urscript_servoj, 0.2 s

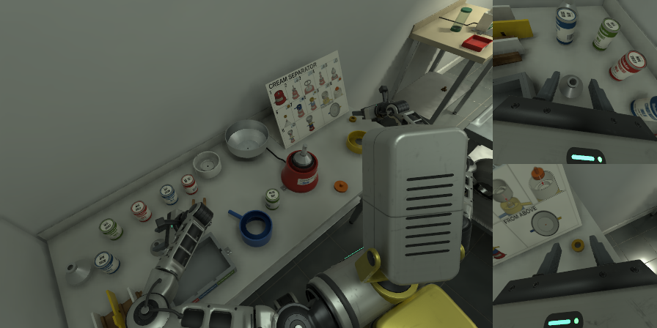R joints 62 64 -53 62 -105 43 -1, 630 -546 77, 78 -7 -63, -9 -100 0, 55. L joints 97 63 -109 107 -139 100 114, 476 457 72, 28 75 -60, 94 -35 0, 56. Torso joints 295. Base. Camera 22 306 873, 58 -24 -78, -45 -89 -6
servoj([1.0864, 1.1128, -0.9307, 1.0865, -1.8310, 0.7522, -0.0158]) # right
rq_move(128) # right
servoj([1.6936, 1.1073, -1.8938, 1.8717, -2.4233, 1.7406, 1.9913]) # left
rq_move(126) # left
set_torso([0.295])
set_base([0.000, 0.000, 0.0000])

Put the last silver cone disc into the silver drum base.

servoj([1.0862, 1.1133, -0.9307, 1.0876, -1.8314, 0.7520, -0.0150]) # right
servoj([1.6389, 1.1001, -1.9126, 1.8237, -2.4612, 1.6861, 2.0127]) # left
set_base([0.000, 0.000, 0.0004])
